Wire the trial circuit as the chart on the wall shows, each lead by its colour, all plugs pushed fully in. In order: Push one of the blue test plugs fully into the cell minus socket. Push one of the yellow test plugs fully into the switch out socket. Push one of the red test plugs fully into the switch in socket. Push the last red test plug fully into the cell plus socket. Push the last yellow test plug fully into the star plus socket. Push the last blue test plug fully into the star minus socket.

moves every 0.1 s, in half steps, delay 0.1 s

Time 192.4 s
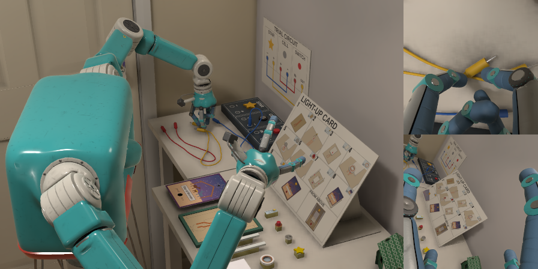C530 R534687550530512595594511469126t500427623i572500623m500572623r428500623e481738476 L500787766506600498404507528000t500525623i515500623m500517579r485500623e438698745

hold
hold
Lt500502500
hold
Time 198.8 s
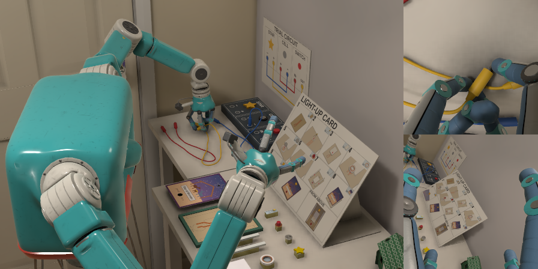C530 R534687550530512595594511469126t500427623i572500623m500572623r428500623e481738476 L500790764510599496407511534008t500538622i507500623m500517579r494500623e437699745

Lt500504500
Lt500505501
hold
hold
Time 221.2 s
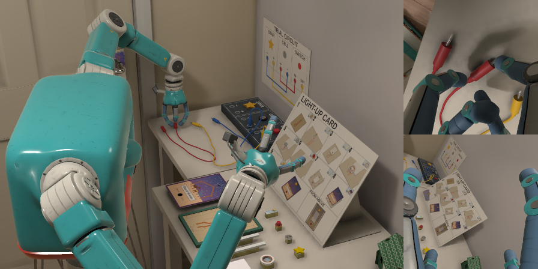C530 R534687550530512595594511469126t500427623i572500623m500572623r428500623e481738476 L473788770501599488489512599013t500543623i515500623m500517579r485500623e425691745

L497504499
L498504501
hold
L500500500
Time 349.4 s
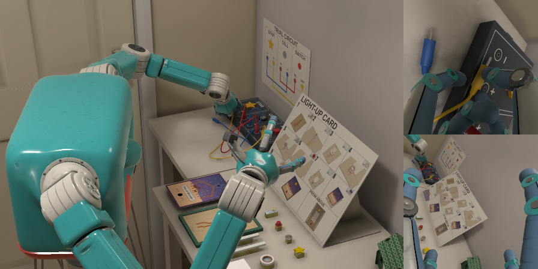C530 R534687550530512595594511469126t500427623i572500623m500572623r428500623e481738476 L522785782522577560477444580000t500525623i515500623m500517579r485500624e443717742

Lr503500500
Lr504500499
hold
Lr503500498
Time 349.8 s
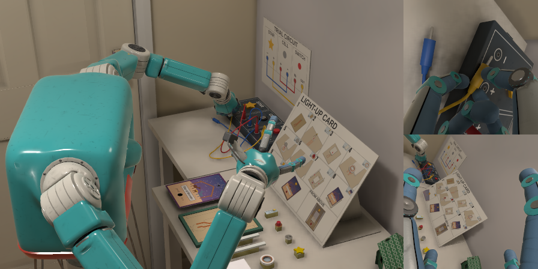C530 R534687550530512595594511469126t500427623i572500623m500572623r428500623e481738476 L522785782522577560477444580000t500525623i512500623m500517579r489500623e443717742

hold
Lr499500499
Lr498500501
Lr497500501
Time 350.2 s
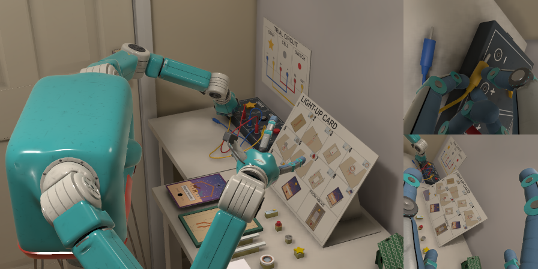C530 R534687550530512595594511469126t500427623i572500623m500572623r428500623e481738476 L522785782522577560477444580000t500525623i512500623m500517579r491500622e443717742

Lr498500501
hold
hold
hold
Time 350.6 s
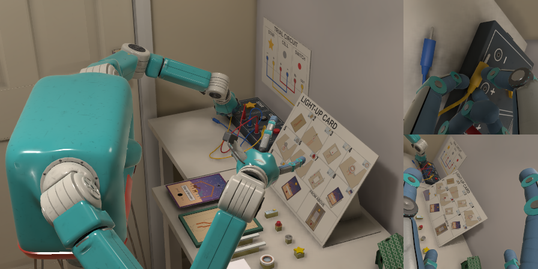C530 R534687550530512595594511469126t500427623i572500623m500572623r428500623e481738476 L522785782522577560477444580000t500525623i512500623m500517579r489500623e443717742

Li497500500r503500500
hold
Lr503500500
Lr503500500
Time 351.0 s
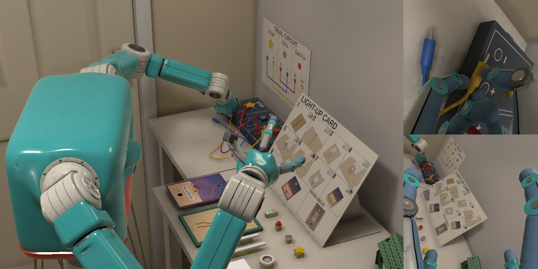C530 R534687550530512595594511469126t500427623i572500623m500572623r428500623e481738476 L522785782522577560477444580000t500525623i510500624m500517579r490500623e443717742

Li498500499r504500500
Li497500499r505500500
Li496500499r505500499
Li495500498r505500498
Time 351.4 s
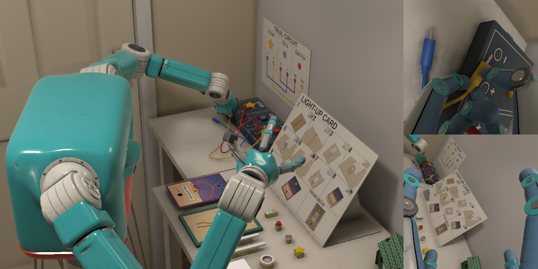C530 R534687550530512595594511469126t500427623i572500623m500572623r428500623e481738476 L522785782522577560477444580000t500525623i509500624m500517579r492500624e443717742

Li494500498r504500497
Li493500497r500500498
Li493500496r497500499
hold
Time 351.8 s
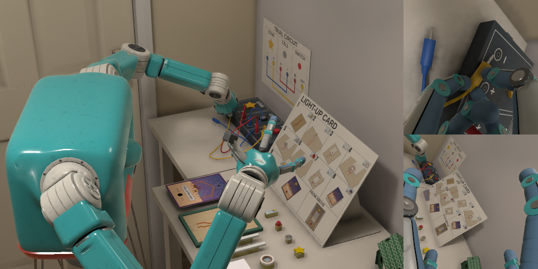C530 R534687550530512595594511469126t500427623i572500623m500572623r428500623e481738476 L522785782522577560477444580000t500525623i508500623m500517579r490500624e443717742

hold
Li505500502r506500498
Li508500504r511500497
Li506500503r509500498
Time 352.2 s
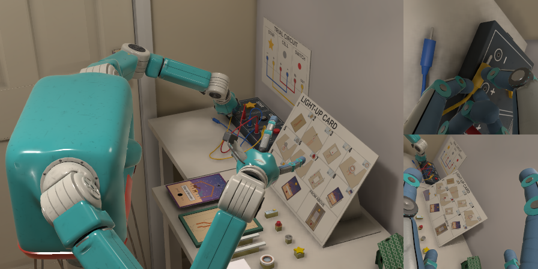C530 R534687550530512595594511469126t500427623i572500623m500572623r428500623e481738476 L522785782522577560477444580000t500525623i507500623m500517579r489500624e443717742

Li502500501r509500499
Li495500498r508500498
Li491500496r506500498
Lr504500497
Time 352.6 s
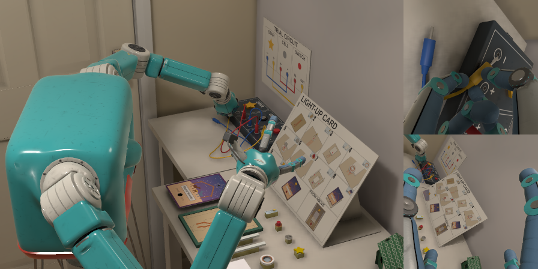C530 R534687550530512595594511469126t500427623i572500623m500572623r428500623e481738476 L522784782522577560477444580000t500525623i512500625m500517579r496500624e443717742

Lr499500498
hold
hold
Lr501500499
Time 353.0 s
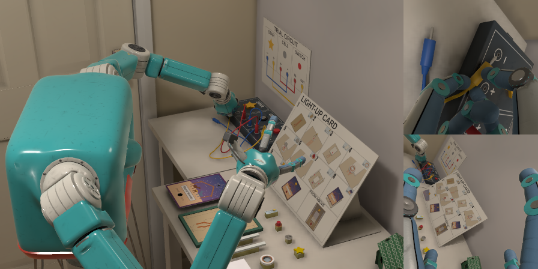C530 R534687550530512595594511469126t500427623i572500623m500572623r428500623e481738476 L522785782522577560477444580000t500525623i509500624m500517579r492500624e443717742

Lr503500499
Lr506500498
Lr508500497
Lr510500496
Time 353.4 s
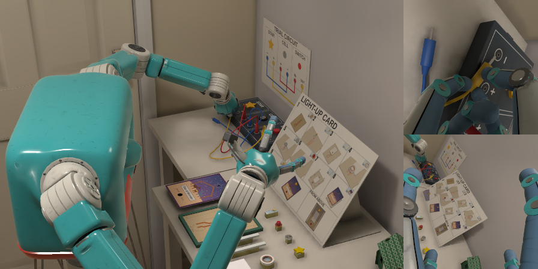C530 R534687550530512595594511469126t500427623i572500623m500572623r428500623e481738476 L522785782522577560477444580000t500525623i508500623m500517579r491500624e443717742

L500496500r511500495
L500492500
L499488503
L500482504
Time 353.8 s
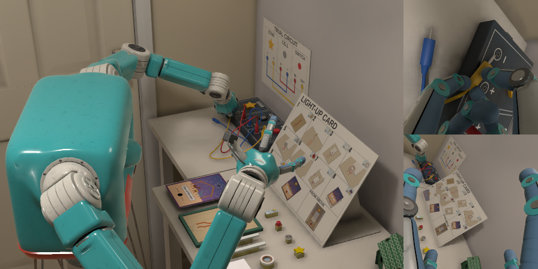C530 R534687550530512595594511469126t500427623i572500623m500572623r428500623e481738476 L522784782522577560477444580000t500525623i509500624m500517579r494500624e443717742

L503480505
L502484504
L499488503
L498494501
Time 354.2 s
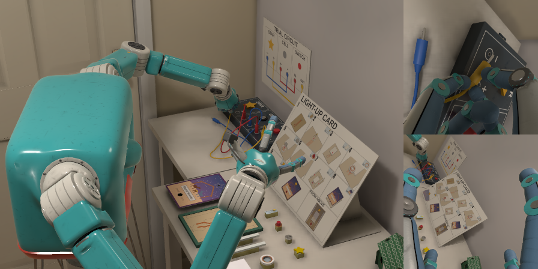C530 R534687550530512595594511469126t500427623i572500623m500572623r428500623e481738476 L522781783522577560477444580000t500525623i509500624m500517579r494500624e443715743

hold
hold
L500496500498498496500
L498494501496494493500
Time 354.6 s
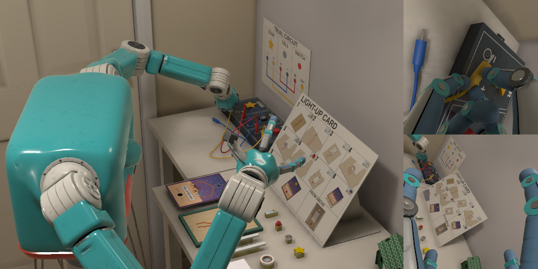C530 R534687550530512595594511469126t500427623i572500623m500572623r428500623e481738476 L522781783522577560476445580000t500525623i509500624m500517579r494500624e443715743

L496492502492490489500
L497490504489486483500
L497488504485484481500
L497486504483482477500
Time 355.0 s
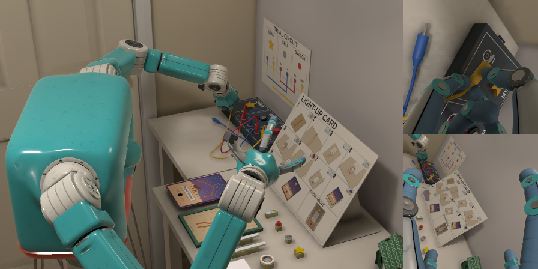C530 R534687550530512595594511469126t500427623i572500623m500572623r428500623e481738476 L522779784525579556463455581000t500525623i509500624m500517579r494500624e441714743

L497486504482480476500
L497486504481478474500
L497486504481480474500
L497486504481480474500
